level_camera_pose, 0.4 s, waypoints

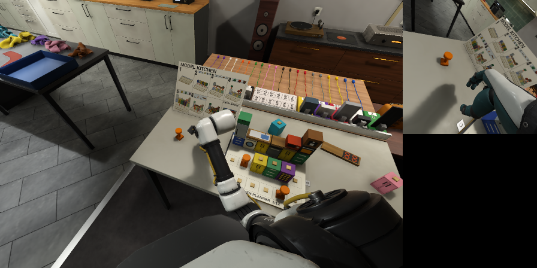R 28 591 473, 1 100 0, -29 0 96, 46, tips 15 16 125, 23 77 125, 7 78 125, -10 40 66, -22 39 59. Base. Head -24 50. Camera 695, 0 77 64, 100 0 0
R507648368501600500471500596046t500500500i500500500m500500500r500500500l500500500 B500500500 E500500

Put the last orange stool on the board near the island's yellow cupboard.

R477649385501600500429500571046
